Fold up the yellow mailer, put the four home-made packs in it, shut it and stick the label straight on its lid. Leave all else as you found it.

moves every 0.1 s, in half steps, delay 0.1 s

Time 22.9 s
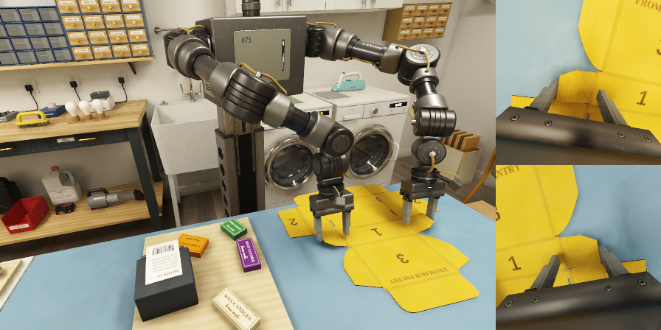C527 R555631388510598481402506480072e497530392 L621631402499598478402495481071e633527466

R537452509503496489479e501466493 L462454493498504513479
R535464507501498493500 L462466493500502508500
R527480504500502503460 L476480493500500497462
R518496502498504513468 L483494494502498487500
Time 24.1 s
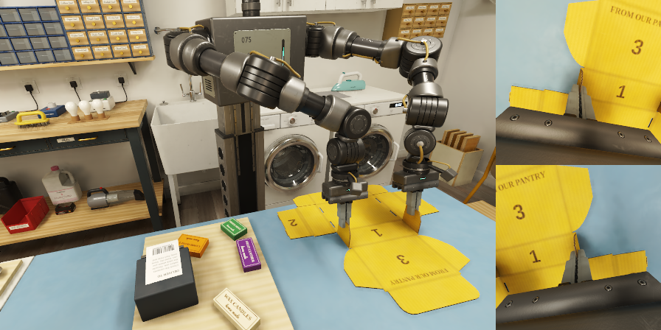C527 R560624386504598480402500478002e505525397 L614624398504598480402500478002e629523461

R486500438500490500500 L482500456500490500500
R486500432500490500500 L481500455500490500500
R489500435500490500500 L482500456499490499500
R491500450499492499500 L486500466499492499500
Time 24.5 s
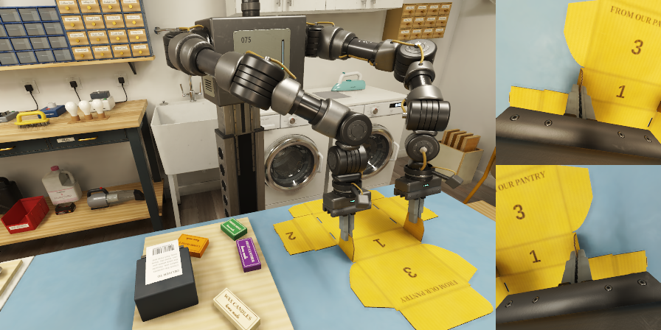C527 R558624373506598480404500471002e502524394 L610624389506598480404500471002e621525453

R492500466499494499518 L490500476500494500518
R496500482
R500500494500500500500 L499500496
hold
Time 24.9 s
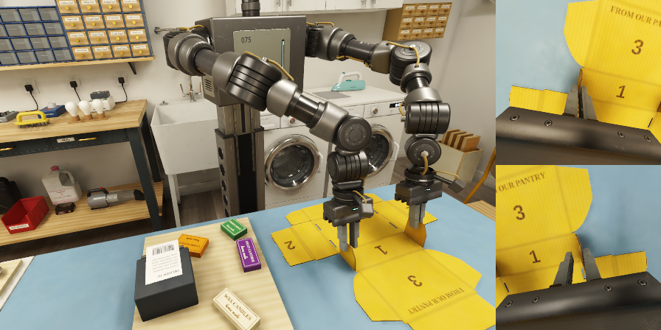C527 R557624368507598480405500468020e501525393 L609624386506598481405500468019e617526451

hold
hold
R501500501501498496515 L496498499497502506515
R520492509512492466500 L477492494488508534500
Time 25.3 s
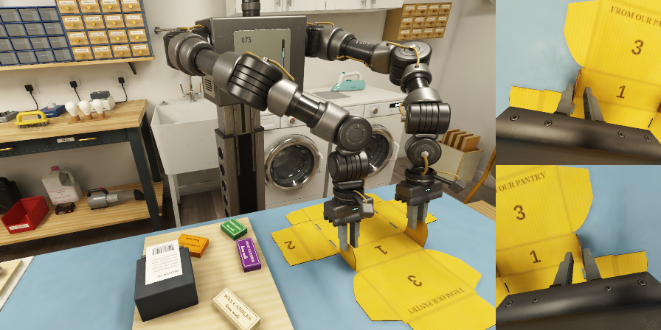C527 R557624368508598481405501468020e500525393 L609624385505598480405498469034e618526451

R539484514520486438510 L460484491480514562496
R542490515520488435500 L456492490480514562500
R539508514516490451500 L458510488484510549500
R537524512513492459500 L463526488487508541500
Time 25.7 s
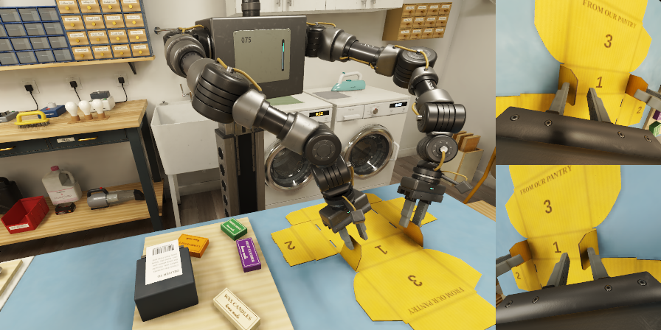C527 R565623371546589496417541463030e480530383 L601624383466589469411459479030e627532460

R531530509510492465500 L472532491488508534500
R521532507506496477500 L479532493493506521500
R516530504 L484530496
R508518503 L490518498
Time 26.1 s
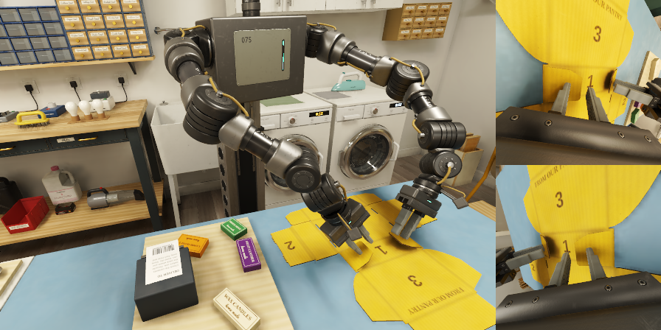C527 R570630373560580502426556463030e477540385 L596630382451580466418444485030e623541460

R501500501500500503500 L497502500500498497500
R487464496496502516500e510450487 L513466504504496484500
R472430491490506530540 L528430509510494470540
R455420494488508537500 L541416522513492462500e535404499
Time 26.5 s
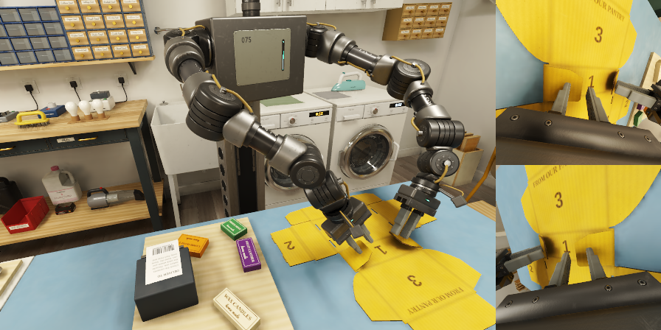C527 R568623372551586498420547463030e479532383 L598624382460586468414453482030e626534461

R441430508491508540500 L545430540516492462500
R433462540497506534500 L532462572517494472500
R430490577503504528500 L510492602519496482500
R427510600508502526500e497484497 L500510623520498486500
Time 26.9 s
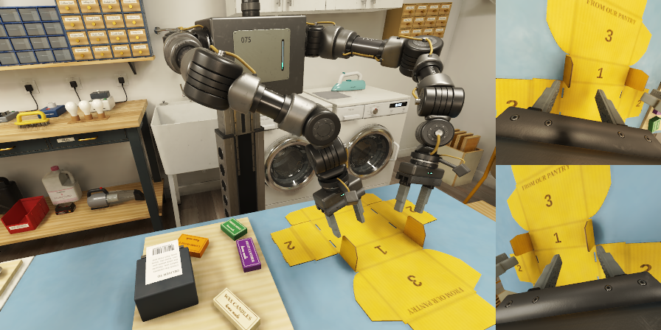C527 R555615380530595493410526465070e480519381 L604615396481596477407475473070e634521465

R428510601508502523500 L499510624518500487500
R427510603508502523500 L499510624518500487500
R427510603508502523500 L497510626521498487500e524488530
R433514597508500523500 L498514617520498489500
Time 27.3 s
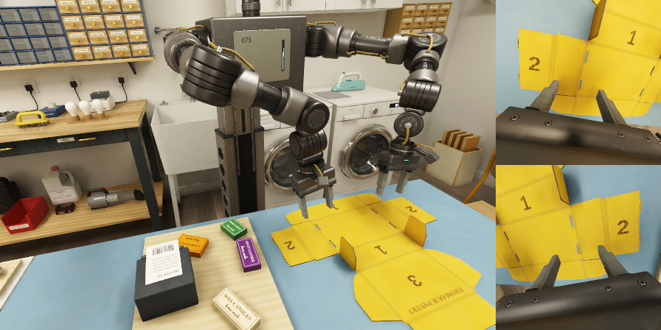C527 R540617400515599498406513468070e480518381 L604617422490599490405487470070e641519474

R440524587508500520500 L499524605517498489500
R460548556 L498548566511500494500
R483564522503500506500e513544513 L500564528506500497500
R494550506 L500548506
